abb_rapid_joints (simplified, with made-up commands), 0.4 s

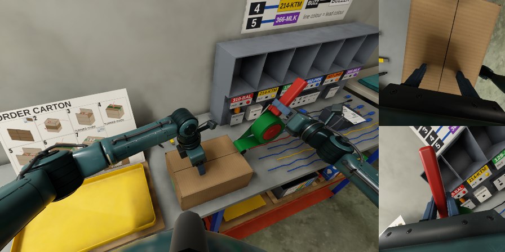R joints 15 47 -23 93 -30 3 109, 608 -299 279, 94 35 0, 31 -81 -50, 22. L joints 56 10 -73 75 57 -78 -10, 489 -28 118, 8 -20 -98, -94 -35 0, 73. Torso joints 487. Base. Head 0 44. Camera 110 0 659, 72 0 -69, 0 -100 0
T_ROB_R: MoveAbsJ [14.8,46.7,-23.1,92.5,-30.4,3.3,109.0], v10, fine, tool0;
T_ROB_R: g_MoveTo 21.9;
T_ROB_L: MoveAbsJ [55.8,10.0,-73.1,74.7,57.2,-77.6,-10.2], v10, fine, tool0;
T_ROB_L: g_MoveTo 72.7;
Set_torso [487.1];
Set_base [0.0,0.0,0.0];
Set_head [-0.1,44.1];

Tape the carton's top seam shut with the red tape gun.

T_ROB_R: MoveAbsJ [16.6,49.9,-29.1,100.1,-33.6,-5.2,104.3], v150, fine, tool0;
T_ROB_R: g_MoveTo 0.0;
T_ROB_L: MoveAbsJ [55.2,9.9,-73.4,73.8,56.9,-76.7,-10.6], v20, fine, tool0;
T_ROB_L: g_MoveTo 71.7;
Set_base [0.1,0.2,0.0];
